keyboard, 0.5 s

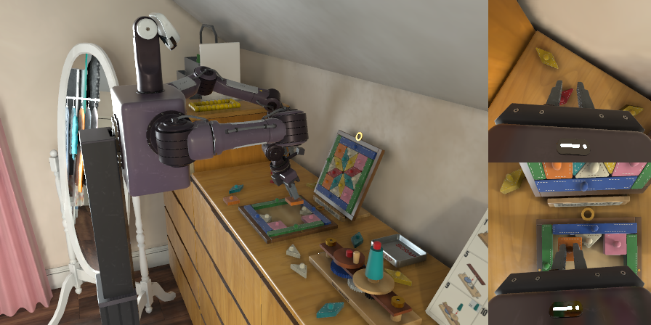R 170 662 1431, 38 91 18, 42 0 -91, 13. L 186 633 1814, 28 91 32, 74 0 -67, 29. Base. Camera 1759, -1 35 94, 100 2 0

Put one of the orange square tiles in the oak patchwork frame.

R> a3 f12 w18 x13 L> a1 f23 w88 i3 e21 l5
